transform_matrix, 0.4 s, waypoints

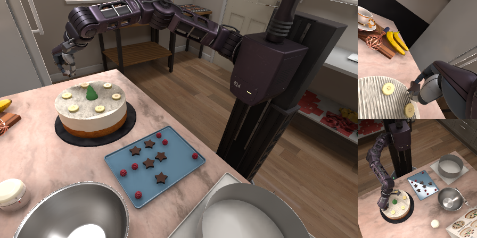R 671 -325 177, 2 -2 -100, 63 -78 3, 10, tips 13 23 104, 13 55 105, 6 37 56, -8 35 50, -18 34 45. Base. Camera 705 366 527, -47 -59 -66, -83 54 11
matrix: 0.776 0.631 0.019 0.671 0.631 -0.775 -0.024 -0.325 0.000 0.031 -1.000 0.177; gripper: 0.010; thumb: 0.013 0.023 0.104; index: 0.013 0.055 0.105; middle: 0.006 0.037 0.056; ring: -0.008 0.035 0.050; little: -0.018 0.034 0.045
base: 0.000 0.000 0.000

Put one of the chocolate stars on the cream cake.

matrix: 0.776 0.631 0.019 0.671 0.631 -0.775 -0.024 -0.323 0.000 0.031 -1.000 0.129; gripper: 0.000; thumb: 0.013 0.030 0.103; index: 0.014 0.049 0.104; middle: 0.006 0.037 0.055; ring: -0.008 0.035 0.049
